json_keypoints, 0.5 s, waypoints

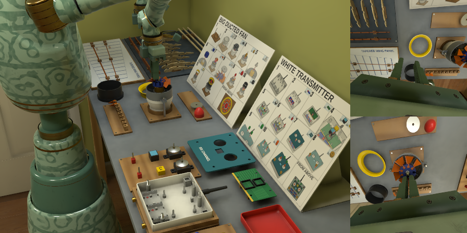R 367 -66 151, 0 -1 -100, 10 -99 1, 5. L 392 150 195, 0 -1 -100, -24 -97 1, 28. Base. Camera 1 -1579 859, 24 84 -49, 95 -29 -3
{"right": {"points": [367.7, -64.4, 270.7, 366.1, -53.0, 150.6, 368.7, -78.2, 150.8]}, "left": {"points": [391.4, 151.3, 315.4, 386.1, 126.9, 195.6, 397.6, 174.0, 195.3]}, "base": [0.0, 0.0, 0.000]}

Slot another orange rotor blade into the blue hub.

{"right": {"points": [367.6, -64.4, 265.7, 365.9, -52.5, 145.6, 368.9, -78.5, 145.8]}, "left": {"points": [391.8, 151.2, 315.4, 386.0, 127.1, 195.5, 397.8, 174.1, 195.3]}, "base": [0.0, 0.4, 0.000]}
